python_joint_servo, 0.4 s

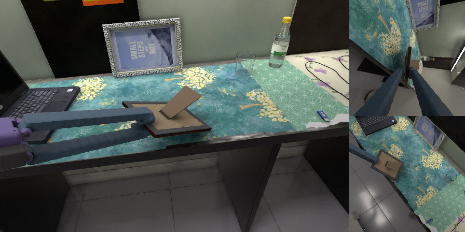R joints -48 64 92 -68 75 69, 744 236 120, 50 -78 -38, 16 -35 92, 13. Torso joints 271. Camera 309 185 481, 78 -6 -63, -12 -99 -5
arm.servo_j([-0.830, 1.112, 1.600, -1.179, 1.318, 1.200])
arm.gripper.move(0.013)
torso.move(0.271)

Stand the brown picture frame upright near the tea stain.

arm.servo_j([-0.648, 0.922, 1.613, -1.033, 1.146, 0.980])
arm.gripper.move(0.000)
